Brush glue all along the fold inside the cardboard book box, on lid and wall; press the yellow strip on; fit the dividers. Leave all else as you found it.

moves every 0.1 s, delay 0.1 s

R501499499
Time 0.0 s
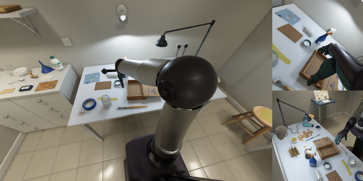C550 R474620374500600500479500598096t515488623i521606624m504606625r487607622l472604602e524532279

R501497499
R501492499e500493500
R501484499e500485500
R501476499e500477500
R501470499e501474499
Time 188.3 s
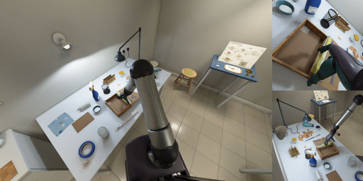C550 R473693378515598486430521568096t515487623i524605624m506606625r490540566l479539559e507561326

R502504499
hold
Rm500502501
hold
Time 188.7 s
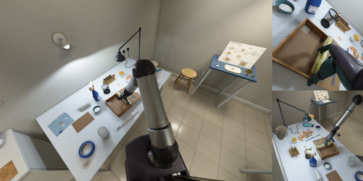C550 R472694378514598487430519568096t515487623i524605624m507605625r490540566l478539559e510562329

R502498498m499503501
R502490498
R501486499
R501487499
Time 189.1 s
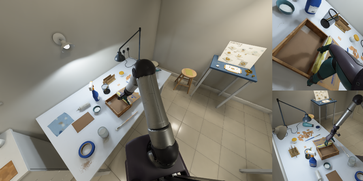C550 R473692378515598486430520568096t515487623i524605624m506608626r490540566l478539559e509561327

Rm500499500
hold
hold
hold
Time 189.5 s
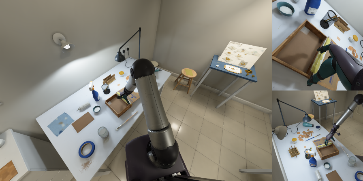C550 R473690378515598486430521568096t515487623i524605624m506607626r490540566l479539559e508560325

R504501496
R508503494
R508510494
R505514497
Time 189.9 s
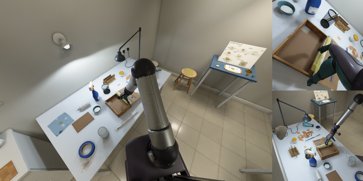C550 R474691376515598486430521568096t515487623i524605624m506607626r490540566l478539559e510560326

R502513498
hold
Rm501501500
hold
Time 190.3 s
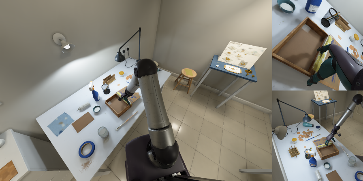C550 R474694377514598487430519568096t515487623i524605624m506605625r490540566l479539559e511562329

hold
R502502498m501502500
R502494497
R502487497
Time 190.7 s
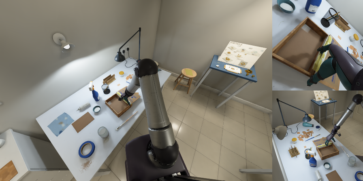C550 R475694377514598487430519568096t515487623i524605624m507606625r490540566l479539559e512561328

R504488495
R507494493
R507506493m499499500
R504514496
